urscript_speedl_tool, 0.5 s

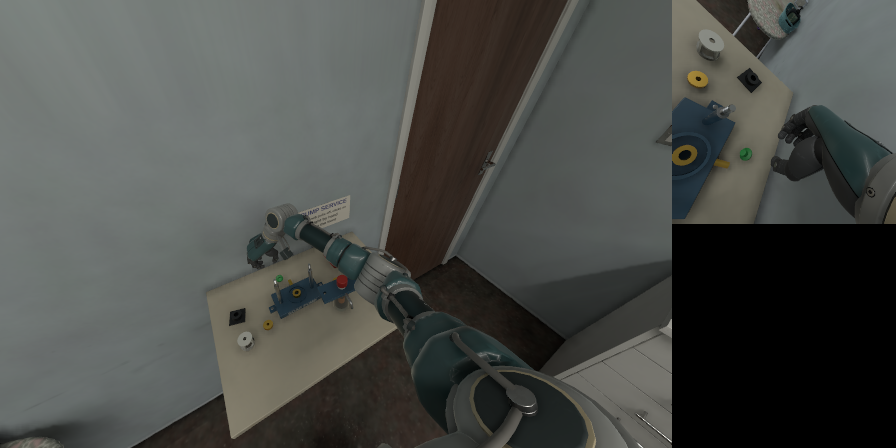R -235 604 495, 4 96 28, -93 14 -33, 30, tips 15 24 124, 21 69 125, 4 70 125, -13 70 121, -27 72 109. Base. Camera 1621, 0 66 76, 100 0 0

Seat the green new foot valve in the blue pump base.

speedl(in_tool([0.014, -0.025, 0.068, -0.12, -0.39, -0.60]), a=5)
rq_move(175)
set_thumb([0.000, 0.000, 0.000])
set_index([0.000, 0.000, 0.000])
set_middle([0.000, 0.000, 0.000])
set_ring([0.000, 0.000, 0.000])
set_little([0.000, 0.000, 0.000])
set_base([0.000, 0.000, 0.000])
